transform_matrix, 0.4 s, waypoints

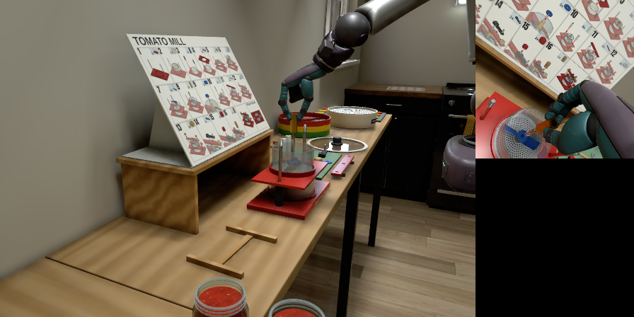R 506 193 224, 4 -1 -100, 100 1 4, 9, tips 16 34 124, 24 58 125, 7 57 125, -10 43 56, -22 41 51. Base. Camera 195 1102 395, 44 -85 -29, -89 -46 0
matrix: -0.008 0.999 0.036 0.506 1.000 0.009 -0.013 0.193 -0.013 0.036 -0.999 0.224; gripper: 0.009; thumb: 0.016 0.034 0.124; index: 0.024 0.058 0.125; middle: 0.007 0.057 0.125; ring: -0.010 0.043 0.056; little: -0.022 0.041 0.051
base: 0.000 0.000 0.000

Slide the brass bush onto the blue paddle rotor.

matrix: -0.008 0.999 0.037 0.506 1.000 0.009 -0.013 0.192 -0.013 0.037 -0.999 0.196; gripper: 0.000; thumb: 0.018 0.047 0.120; index: 0.022 0.049 0.122; middle: 0.006 0.052 0.123; ring: -0.011 0.043 0.056; little: -0.021 0.041 0.052
